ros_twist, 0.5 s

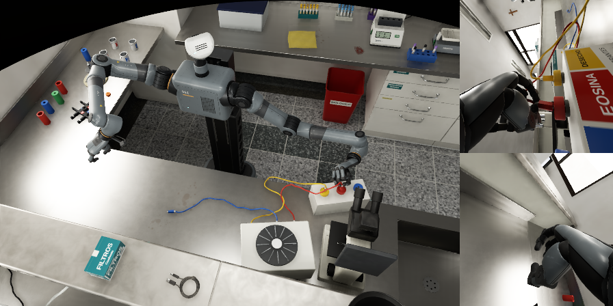R 554 -340 293, -10 -27 -96, 84 -54 7, 15, tips 17 24 108, 26 68 109, 6 44 75, -13 40 67. L 301 762 180, 90 27 -33, -41 80 -45, 0, tips 15 -38 106, 25 -55 109, 6 -44 68, -13 -41 60. Base. Camera 1135 612 1520, -52 -25 -82, -34 94 -7

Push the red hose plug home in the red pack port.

right_twist: {linear: {x: 0.000, y: 0.002, z: 0.002}, angular: {x: 0.00, y: 0.00, z: 0.00}}
right_gripper: {position: 0.015}
right_thumb: {thumb_x: 0.000, thumb_y: 0.000, thumb_z: 0.000}
right_index: {index_x: 0.000, index_y: 0.000, index_z: 0.000}
right_middle: {middle_x: 0.000, middle_y: 0.000, middle_z: 0.000}
right_ring: {ring_x: 0.000, ring_y: 0.000, ring_z: 0.000}
left_twist: {linear: {x: -0.002, y: 0.008, z: -0.005}, angular: {x: -0.06, y: -0.09, z: -0.01}}
left_gripper: {position: 0.000}
left_thumb: {thumb_x: 0.002, thumb_y: -0.009, thumb_z: -0.005}
left_index: {index_x: 0.000, index_y: 0.005, index_z: -0.005}
left_middle: {middle_x: 0.000, middle_y: 0.000, middle_z: -0.003}
left_ring: {ring_x: 0.000, ring_y: 0.000, ring_z: -0.002}
cmd_vel: {linear: {x: 0.000, y: 0.000}, angular: {z: 0.002}}
